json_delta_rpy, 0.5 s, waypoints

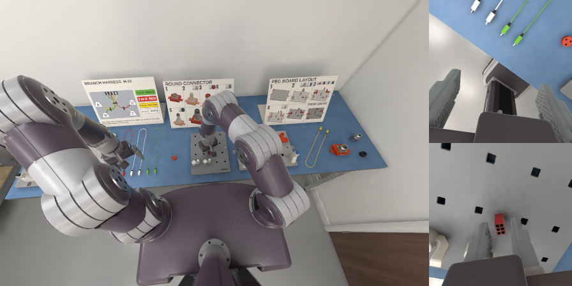R 418 -9 40, 0 0 -100, 44 -90 0, 26. L 306 345 226, 0 0 -100, 45 -89 0, 94. Base. Camera 8 -4 874, 49 -5 -87, -9 -100 0

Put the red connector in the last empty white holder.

{"right": {"position": {"x": -0.1, "y": 1.2, "z": -10.6}, "rotation": {"roll": 0.0, "pitch": -0.1, "yaw": 0.2}}, "left": {"position": {"x": 0.3, "y": -0.2, "z": 0.0}}, "base": {"forward": -0.1, "left": 0.1, "turn_left": 0.0}}
